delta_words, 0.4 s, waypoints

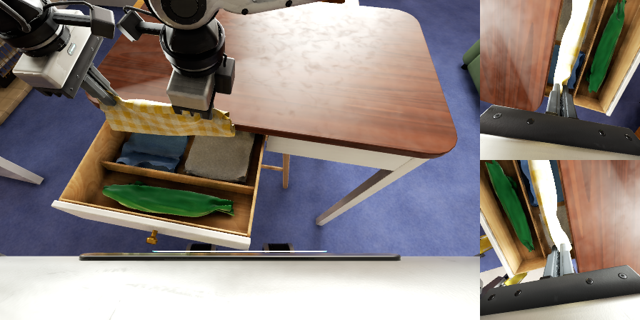R -57 292 253, -4 99 17, 17 -16 97, 3. L -236 293 285, 9 99 14, -17 15 -97, 3. Base. Head 0 62. Camera 1186, 0 88 47, 100 0 0

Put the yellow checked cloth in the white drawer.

R right 5 down 61 away 27 tipaway 6 tipright 1 open 2 L right 5 down 61 away 27 tipaway 6 tipright 1 open 2 B500500500 E500499
